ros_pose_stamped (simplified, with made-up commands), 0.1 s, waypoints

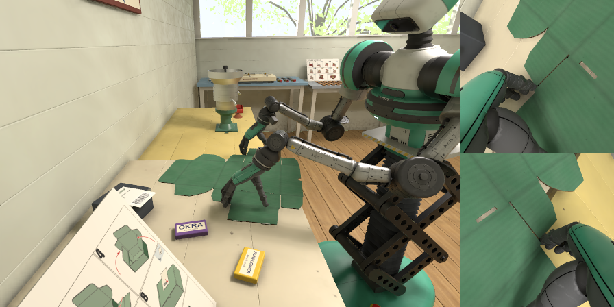R 441 -328 16, -25 -8 -97, 95 -19 -23, 96, tips 15 -12 123, 20 105 124, 4 106 125, -13 107 122, -28 104 102. L 601 50 19, -2 16 -99, -87 49 10, 96, tips 15 12 123, 20 -106 124, 4 -109 125, -13 -107 122, -28 -104 102. Base. Camera 797 695 470, -21 -90 -40, -97 23 -1
right_pose: {position: {x: 0.4408, y: -0.3279, z: 0.0164}, orientation: {x: -0.763, y: -0.634, z: 0.121, w: 0.048}}
right_gripper: {position: 0.0960}
right_thumb: {thumb_x: 0.0150, thumb_y: -0.0121, thumb_z: 0.1231}
right_index: {index_x: 0.0198, index_y: 0.1053, index_z: 0.1243}
right_middle: {middle_x: 0.0040, middle_y: 0.1064, middle_z: 0.1253}
right_ring: {ring_x: -0.0125, ring_y: 0.1067, ring_z: 0.1216}
right_little: {little_x: -0.0281, little_y: 0.1044, little_z: 0.1022}
left_pose: {position: {x: 0.6011, y: 0.0502, z: 0.0187}, orientation: {x: -0.500, y: 0.863, z: 0.075, w: 0.029}}
left_gripper: {position: 0.0960}
left_thumb: {thumb_x: 0.0151, thumb_y: 0.0120, thumb_z: 0.1231}
left_index: {index_x: 0.0195, index_y: -0.1062, index_z: 0.1239}
left_middle: {middle_x: 0.0045, middle_y: -0.1090, middle_z: 0.1245}
left_ring: {ring_x: -0.0125, ring_y: -0.1069, ring_z: 0.1216}
left_little: {little_x: -0.0281, little_y: -0.1044, little_z: 0.1022}
base: {forward: 0.0000, left: 0.0000, turn_left: 0.000}

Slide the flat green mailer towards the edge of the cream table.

right_pose: {position: {x: 0.4288, y: -0.3148, z: 0.0160}, orientation: {x: -0.737, y: -0.664, z: 0.122, w: 0.047}}
right_thumb: {thumb_x: 0.0149, thumb_y: -0.0120, thumb_z: 0.1231}
right_index: {index_x: 0.0211, index_y: 0.1056, index_z: 0.1243}
right_middle: {middle_x: 0.0039, middle_y: 0.1063, middle_z: 0.1253}
right_ring: {ring_x: -0.0126, ring_y: 0.1067, ring_z: 0.1216}
right_little: {little_x: -0.0282, little_y: 0.1043, little_z: 0.1022}
left_pose: {position: {x: 0.5694, y: 0.0630, z: 0.0154}, orientation: {x: -0.502, y: 0.861, z: 0.084, w: 0.021}}
left_index: {index_x: 0.0211, index_y: -0.1057, index_z: 0.1242}
left_middle: {middle_x: 0.0050, middle_y: -0.1036, middle_z: 0.1264}
base: {forward: 0.0000, left: 0.0001, turn_left: 0.000}
